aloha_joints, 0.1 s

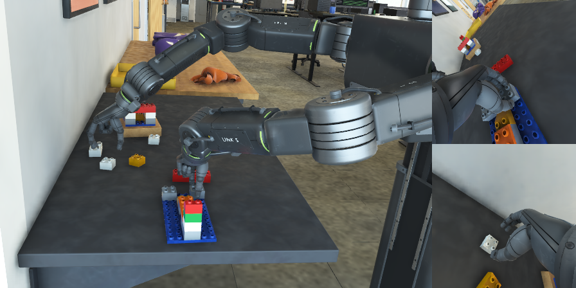R joints 95 36 -122 67 66 -45 72, 681 -303 64, 0 -1 -100, 93 -37 0, 52, tips 12 7 104, 20 72 105, 5 71 106, -8 34 56, -18 33 50. L joints 78 12 -101 75 107 -44 -43, 491 -94 28, 0 0 -100, 10 100 0, 27, tips 13 -20 104, 20 -59 105, 6 -59 105, -9 -36 47, -18 -35 43. Torso joints 716. Base. Camera 724 753 465, -29 -89 -35, -96 28 7
[1.363, 0.206, -1.755, 1.313, 1.868, -0.773, -0.759, 0.33, 0.013, -0.020, 0.104, 0.020, -0.059, 0.105, 0.006, -0.059, 0.105, -0.009, -0.036, 0.047, -0.018, -0.035, 0.043, 1.651, 0.632, -2.135, 1.178, 1.159, -0.789, 1.251, 0.64, 0.012, 0.007, 0.104, 0.020, 0.072, 0.105, 0.005, 0.071, 0.106, -0.008, 0.034, 0.056, -0.018, 0.033, 0.050, 0.716, 0.000, 0.000, 0.000]

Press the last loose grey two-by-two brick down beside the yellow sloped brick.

[1.345, 0.196, -1.756, 1.293, 1.864, -0.767, -0.771, 0.13, 0.019, -0.062, 0.081, 0.017, -0.036, 0.097, 0.005, -0.038, 0.095, -0.009, -0.036, 0.047, -0.018, -0.035, 0.044, 1.648, 0.630, -2.134, 1.172, 1.162, -0.787, 1.247, 0.64, 0.012, 0.007, 0.105, 0.020, 0.072, 0.105, 0.005, 0.072, 0.106, -0.008, 0.034, 0.055, -0.018, 0.033, 0.050, 0.716, 0.000, 0.000, 0.000]
